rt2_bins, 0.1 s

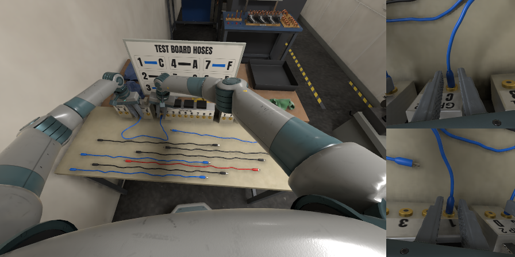R 696 141 76, 4 22 -97, 16 96 22, 26. L 714 278 75, -2 -15 -99, 15 98 -16, 26. Base. Head -5 56. Camera 129 -3 764, 55 -5 -83, -9 -100 0

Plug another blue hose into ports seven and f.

0 116 118 130 126 130 113 203 119 140 130 128 130 143 203 128 128 128 128 128
